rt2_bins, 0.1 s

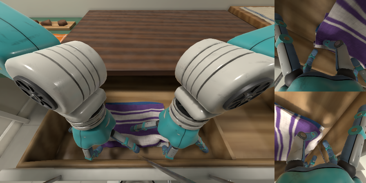R 178 -81 757, -22 7 -97, -94 26 23, 24, tips 0 -19 123, 97 0 108, 0 19 123, -96 0 109. L 179 94 755, -23 6 -97, 94 -26 -23, 24, tips 0 19 123, 96 0 108, 0 -19 123, -96 0 108. Base. Head -1 56. Camera 148 -1 1046, 56 -1 -83, -1 -100 0

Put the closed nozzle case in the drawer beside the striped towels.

0 132 128 138 128 128 128 206 128 128 128 128 128 128 128 128 128 128 128 128 132 128 138 129 129 128 204 128 128 128 128 128 128 128 128 128 128 128 128 128 128 128 128 128
